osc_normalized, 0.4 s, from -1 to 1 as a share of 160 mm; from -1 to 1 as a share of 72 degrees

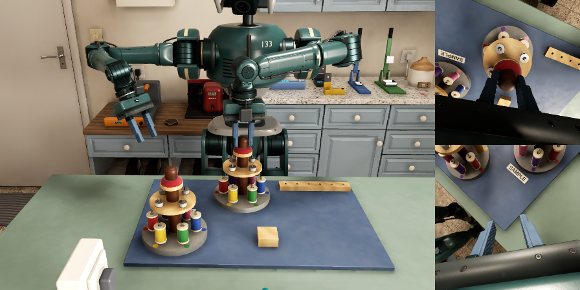R 384 -316 189, 27 39 -88, 82 -57 0, 43. L 446 -25 199, -1 0 -100, -13 99 0, 30. Base. Camera 1435 -65 643, -91 -3 -42, -3 100 -1

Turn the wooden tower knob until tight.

[0.000, 0.000, 0.000, 0.000, 0.000, 0.000, 0.21, 0.002, -0.002, -0.001, 0.000, -0.001, -0.002, 0.18, 0.000, 0.000, 0.000]
